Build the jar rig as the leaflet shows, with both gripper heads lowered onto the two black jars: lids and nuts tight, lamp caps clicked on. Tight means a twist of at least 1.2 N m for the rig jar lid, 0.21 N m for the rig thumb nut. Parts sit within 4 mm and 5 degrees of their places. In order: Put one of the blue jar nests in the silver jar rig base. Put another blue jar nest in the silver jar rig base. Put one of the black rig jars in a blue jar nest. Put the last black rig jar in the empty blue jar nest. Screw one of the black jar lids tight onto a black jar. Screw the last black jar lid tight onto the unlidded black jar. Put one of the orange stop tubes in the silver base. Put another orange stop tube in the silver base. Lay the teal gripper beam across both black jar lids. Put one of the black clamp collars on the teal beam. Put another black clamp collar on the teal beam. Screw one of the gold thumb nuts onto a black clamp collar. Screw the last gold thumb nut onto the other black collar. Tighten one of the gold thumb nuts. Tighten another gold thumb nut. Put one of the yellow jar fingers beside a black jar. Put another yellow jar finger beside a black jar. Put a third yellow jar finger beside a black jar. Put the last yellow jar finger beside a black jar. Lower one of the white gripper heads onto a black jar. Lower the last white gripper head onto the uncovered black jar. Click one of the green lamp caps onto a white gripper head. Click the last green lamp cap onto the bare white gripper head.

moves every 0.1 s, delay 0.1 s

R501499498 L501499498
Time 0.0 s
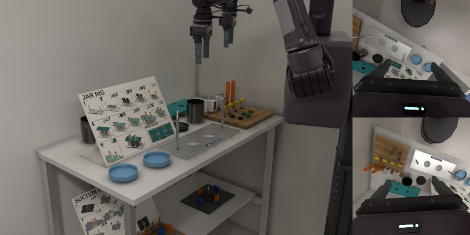C519 R561569691500600500470500405110e627502654 L524568599500600500470499405110e568493523

R501497498 L501497498
R501492499e497493501 L501492499e499494503
R501485499e498486501 L501486499e498486503
R501479498e497481501 L501480498e498481502
R501475498e496478499 L501475498e500480502
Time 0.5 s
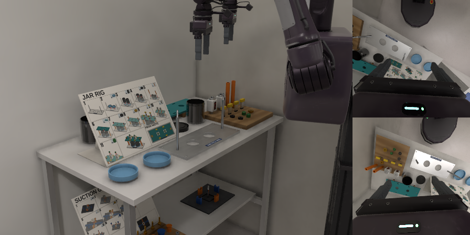C519 R561564692500600500470500405110e627498654 L524564599500600499470499405110e569490524

R501473498e495477498 L501473498e500480503
R501475498e495478499 L501475498e499481503
R501478499e496480500 L501479499e499481503
R501480499e497480501 L501480499e499481503
R501480498e498481501 L501480498e498481503
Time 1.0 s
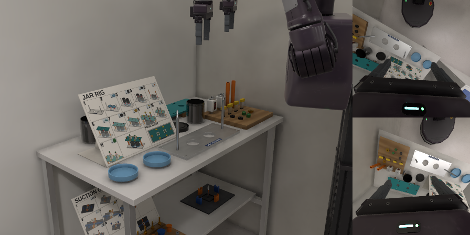C519 R561551692500600500470500405110e626486653 L524551599500600499470499405110e569478523

R501479498e497480501 L501479498e498481502
R501478498e497480500 L501479498e499481503
R501479498e497480501 L501480498e499481503
R501480498e497480501 L501480498e498481503
R501482498e498481502 L501481498e497481503
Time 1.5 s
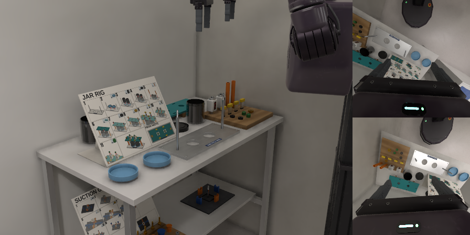C519 R561540691500600500470500405110e626475653 L524539599500600499470499405110e569467523

R501485499e499483504 L501486499e496482503
R501491499e498490504 L501492499e497490503
hold
hold
hold
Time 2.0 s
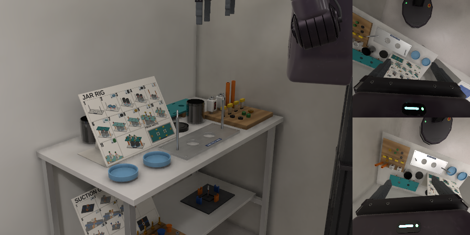C519 R561535692500600500470500405110e627468654 L524535599500600499470499405110e568459524

hold
hold
R501499498 B502500497
B509499490
B518497481
B526496471
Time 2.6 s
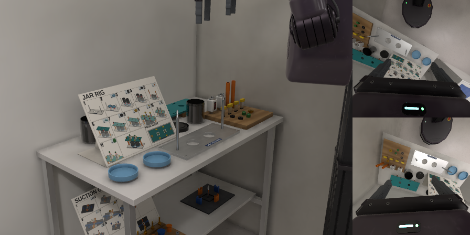C519 R562534693500600500468500405110e627468655 L524534601499600500468500405110e567460525

B533495463
L498501501 B539493457
B543492453
B545492450
B546492448
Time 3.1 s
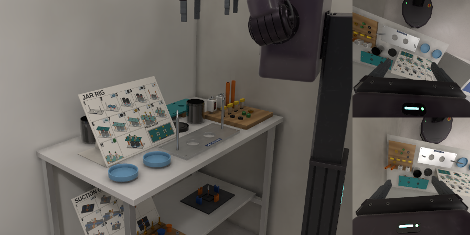C519 R566535713500600500453500412110e625468663 L513535628500600499454499411110e547460544

B545492449
B542493453
B537493458
B532494464
B525496472
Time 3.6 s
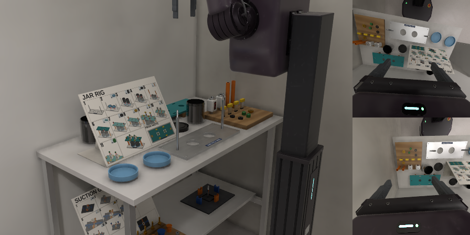C519 R576535732500600500438500422110e626468672 L509535658500600499439499421110e526459569

B517498480
B509499490
hold
hold
hold
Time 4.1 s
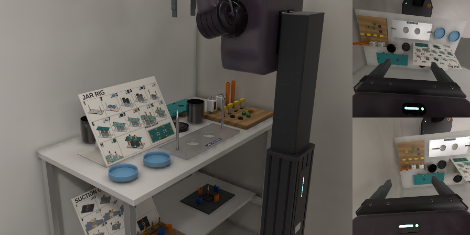C519 R580535736500600500434500425110e626468675 L509534666499600500435499424110e520459579

hold
L499501501
hold
hold
hold
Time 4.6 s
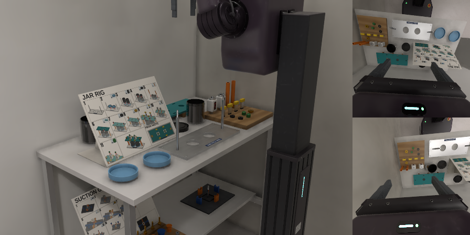C519 R580535737500600500434500425110e625468676 L509535667500600499435499424110e520460580

R500499495500499500460
R498502492500496500460e498498498
R495507487500491500460e501496494
R490513478500483500500e507499494
R486517470501476500500
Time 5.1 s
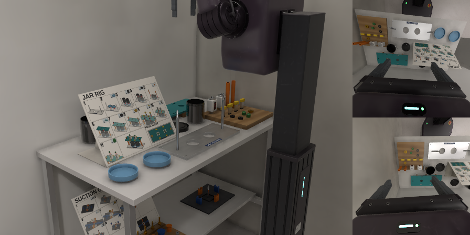C519 R578537733500600499442500418105e626467674 L509535666500600500435499424110e520459579

R484519466500473500460 L500500498
R484519465500472501467e512508505
R484520464500472501500e510509507
R484520465500472500500
R484520465500472500500
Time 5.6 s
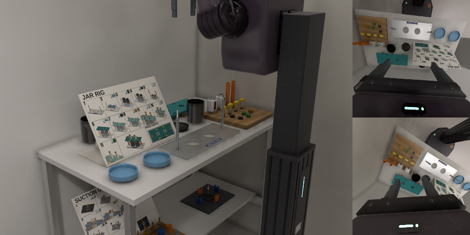C519 R570548717500600500486500401060e634470674 L509535666500600500435499424110e520460580

R484520465500473501500
R484520465499473501500e498507511
R486519467499474500500e495510516
R489514475500481500500e494510516
R493508484500488500500e495506511
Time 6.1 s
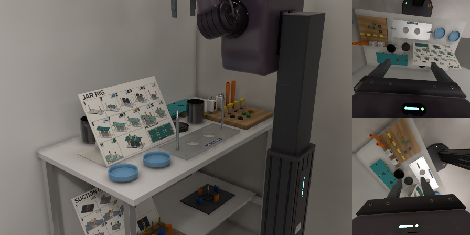C519 R560560697500600500541500409050e633473679 L509535666500600500435499424110e520460580

R497503491500494500500
hold
hold
hold
hold
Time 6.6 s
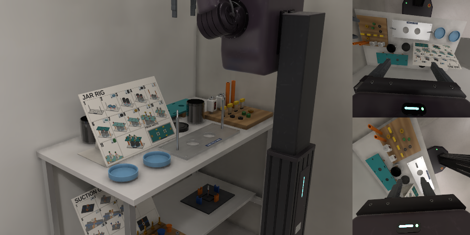C519 R559562695500600500548500412050e632475681 L509535666500600500435499424110e520460580

R500500499
hold
R501499500500500501500
R502498502500500502500
R503497504500500502500
R505496507500500503500
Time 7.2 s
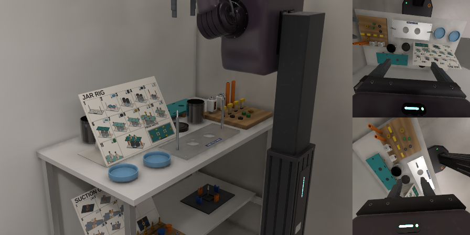C519 R559562696499600500548500412050e634476681 L509535666500600500435499424110e520460580

R506496510500500504500e510504498
R507496512500500504500e511504497
R508496514500500505500e514508498
R509497515499500506500e516511499
R510498515499499507500e518513499
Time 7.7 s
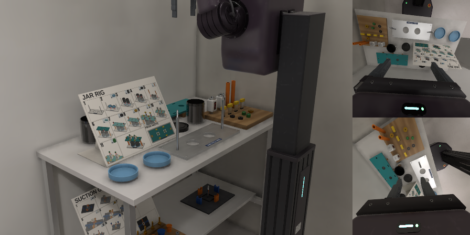C519 R562560701492600499548503412050e641479680 L509535666500600500435499424110e520460580

R511500515500498507500
R512502515499498507500
R511504515499497508500
R510507514499495509500
R509510512499494509500e516527503
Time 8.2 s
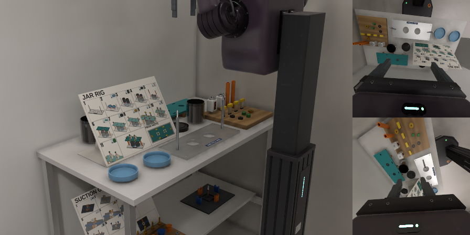C519 R569561712477597496550509414050e652489679 L509535666500600500435499424110e520459580

R507513510499493508500e513530507
R503516508499492508500e510530508
R500518505499490509500e508531508 L500499498
R496520502500488509500e505533510
R493522499500487508500e501532512
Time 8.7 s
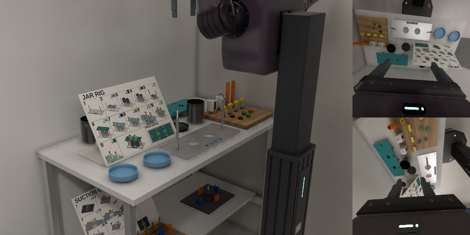C519 R571569718461591489561516422050e660505681 L509535666500600500435499424110e520460580

R489523497501485507500e497530514
R485523495502484507500e491531516
R481523493502482507500e488530518
R479522492503481506500e483524519
R479522490505480505500e481519518
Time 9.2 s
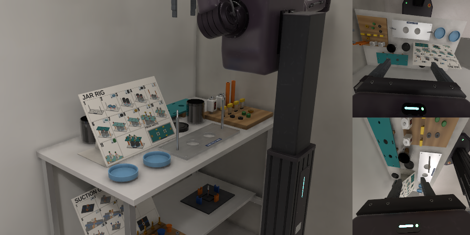C519 R565581717454586479576527441050e658522689 L509535666500600500435499424110e520459579

R479520489506479504500e479515518
R480518490507478503500e477512518
R481516491508477503500e475507517 Le499500504
R483514494509478502500e474501516 Le499503504
R486512497510478500500e473498514
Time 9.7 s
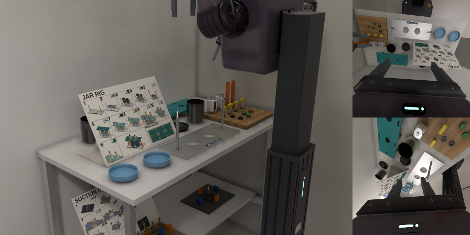C519 R553594713459585468591538484050e646529698 L509535666499600500435499424110e520459579

R490511499510478499500e474494514
R493509502511479498500e475491512
R495505506511480498500e477486510
R498504508511482497500e479485508
R501501512512483496500e480484506
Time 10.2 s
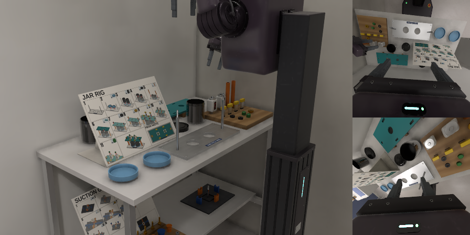C519 R547600714474592471589535530050e633525705 L509535666500600500435499424110e519459579

R504500514511484495500e481483505
R505497516510486495500e483481503
R506496517510487495500e486480501
R507494518510488496500e487483500
R508492517509490496500e489484499
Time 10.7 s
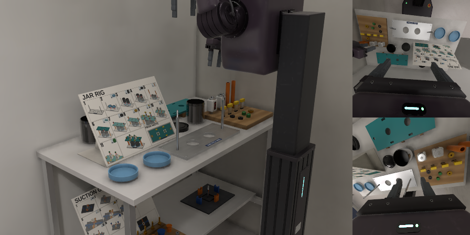C519 R549600722487598483579520558050e624515707 L509535666500600500435499424110e519460579

R508492515507492495500e490485499
R507492513506493496500e490488499
R506493511506494497500e492490499
R505494509505496497500e493492499
R504495506503497498500e493494500
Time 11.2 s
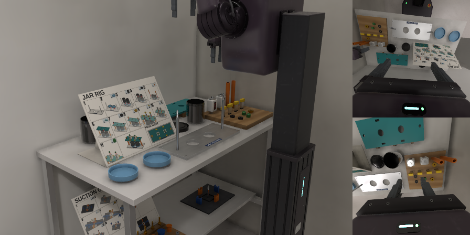C519 R553596732497600496569505572050e621508706 L509535666500600500435499424110e520460579

R503497503502498499500
hold
R501499498
hold
hold
hold
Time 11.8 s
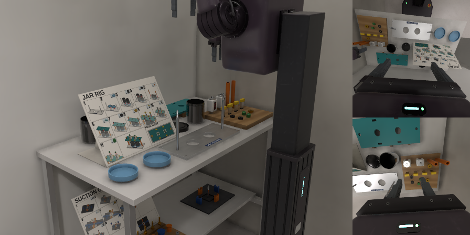C519 R554595735500600500566500575050e620507706 L509535666500600500435499424110e519459579

hold
hold
R500498496
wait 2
L498506494500497500460
L495514490500493500460
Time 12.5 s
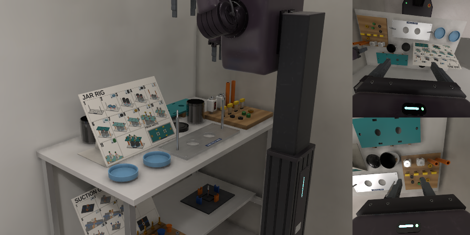C519 R554595734500600500566500575050e621506706 L509535666499600500435499424110e519459579

L491525483500488500460
L488534477501484500500
L486539474501481500460
L487541474500480500460
L487541474500480500460e466513497
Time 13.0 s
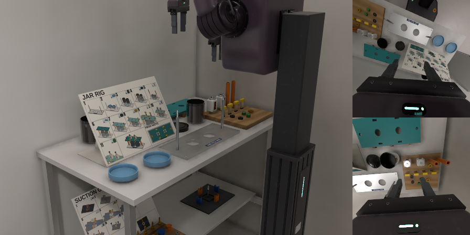C519 R554595734500600500566500575050e621506706 L503552656500600500459500409063e510460575

L486541474500480500470e458519497
R501499499 L485542474500480500500e462520497
L486542474500480500500e469518497
L487541473500480500500e466523496
L486541473500480500500e462530495
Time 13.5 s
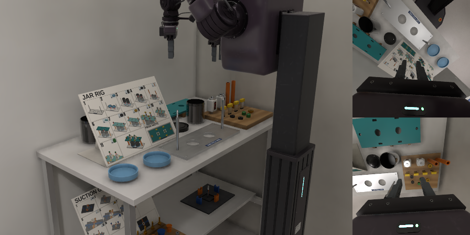C519 R554595734500600500566500575050e621507706 L495574644500600500493500400025e490469573

L486541473500480500500e463533494
L486541474500480501500e463537492
L485542474500480501500e465542490
L485542474500480500500e469544487
L486541474500480500500e475540486
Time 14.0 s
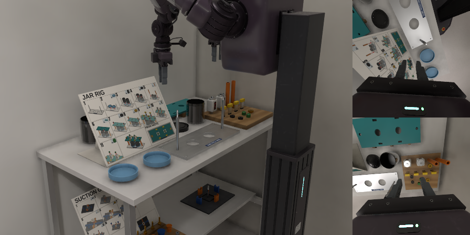C519 R554595734500600500566500575050e621507706 L486600629500600500535500406025e470488568

L486541473500480500500e479539484
L486541474500480500500e480545478
L486541474500479501500e483551474
L485541474500479501500e489546475
L485542474500480500500e494540476
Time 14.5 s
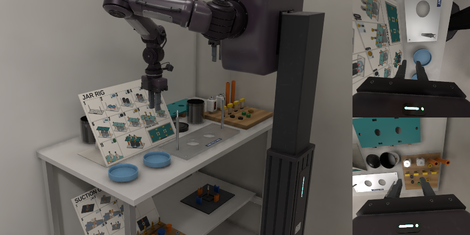C519 R554595734500600500566500575050e621507706 L478623615500600500569500427025e458513556

L486541474501480500500e497535478
Re495497500 L486541474501480501500e500531478
L486540475500481501500e502530480
L487537477500483500500e503524487
L492528485500489500500
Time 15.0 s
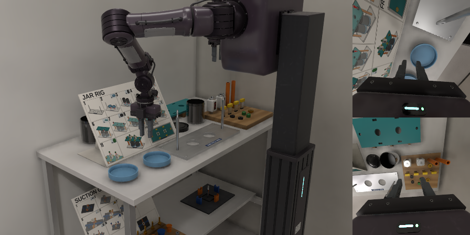C519 R554594734500600500566500575050e621506706 L469646601500600499591500458025e456532543

L497519493500495500500
L500509498
hold
hold
hold
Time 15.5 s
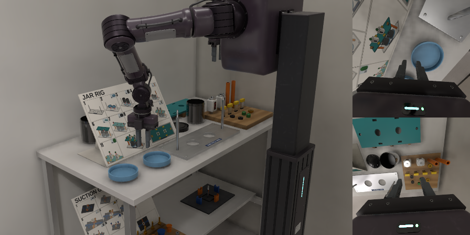C519 R554595734500600500566500575050e621506706 L468653599500600499594500465025e457537542

hold
L500500499
L500501500
L501506500
L502512500501500500500
L501520501
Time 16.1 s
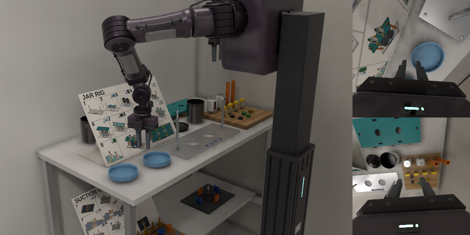C519 R554594734500600500566500575050e621506706 L468655599500600499593500464025e457537542

L501525501
L501522500
L500515499
L500507499501500501500
L501501499
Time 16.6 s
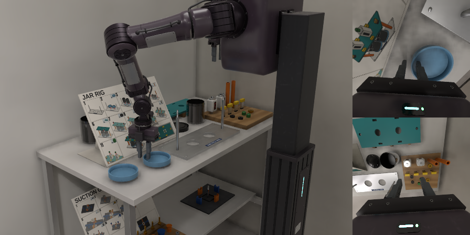C519 R554595734500600500566500575050e621506706 L468666600500600500593500464025e458544547

hold
hold
hold
hold
L500500499500500500475
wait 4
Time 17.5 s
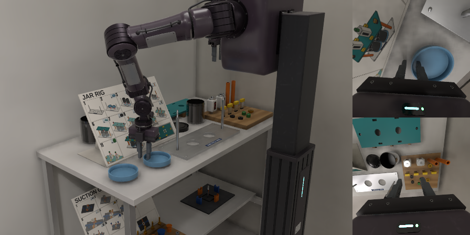C519 R554595734500600500566500575050e621506706 L468666600500600500593501465025e458544546

hold
L501500499
hold
L501496500
L500488501
L498477510500499500500
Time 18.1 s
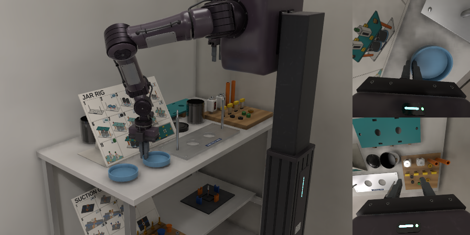C519 R554595734500600500566500575050e621506706 L468666600500600500593501465006e458544546

L497468523500498500500
L496463532500497500500
L495462536500497500500
L497463539500497499500
L501465540499497500500
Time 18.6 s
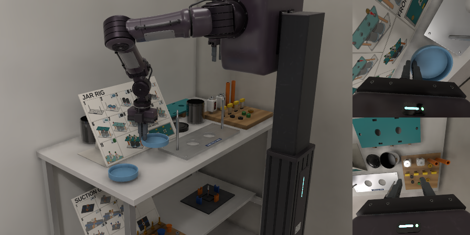C519 R554594734500600500566500575050e621506706 L466649613499600501595501468006e456537551

L509470541500496500500e503490539
L520479541500495500500e506495541
L531491538500494500500e509503542
L539503532500494500500e512511541
L543511527500494500500e514513538
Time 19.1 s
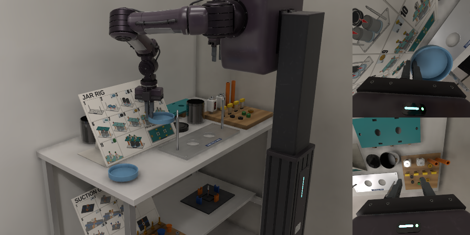C519 R554595734500600500566500575050e621506706 L475636636499600500597501477006e459533571

L545515524501494500500e517517537
L545517522501495500500
L545517521501495500500
L545517521500494500500
L545517522500494499500
